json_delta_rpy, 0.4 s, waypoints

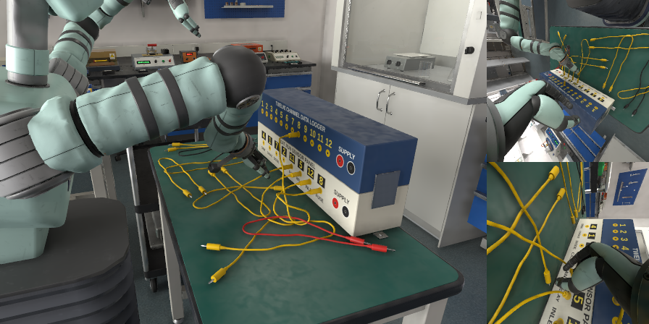R 567 62 56, 60 -25 -76, 36 93 -2, 8, tips 12 25 104, 13 54 105, 6 37 62. L 462 350 402, 64 28 -71, 0 93 37, 8, tips 12 -25 104, 13 -54 105, 6 -37 63. Base. Camera 218 -733 458, 31 87 -39, 94 -34 -1

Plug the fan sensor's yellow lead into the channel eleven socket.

{"right": {"position": {"x": 10.4, "y": -0.2, "z": -29.3}, "rotation": {"roll": 0.2, "pitch": 0.4, "yaw": 0.5}, "thumb": {"thumb_x": 0.2, "thumb_y": 0.1, "thumb_z": 0.2}, "index": {"index_x": -0.6, "index_y": 0.1, "index_z": 0.4}, "middle": {"middle_x": -0.1, "middle_y": -0.2, "middle_z": -0.2}}, "left": {"position": {"x": 0.0, "y": -0.1, "z": 0.0}, "grip": 0.11, "thumb": {"thumb_x": 0.0, "thumb_y": 0.6, "thumb_z": 0.4}, "index": {"index_x": -0.2, "index_y": 0.3, "index_z": 0.2}, "middle": {"middle_x": 0.1, "middle_y": 0.4, "middle_z": -1.6}}, "base": {"forward": -0.1, "left": 0.1, "turn_left": 0.0}}
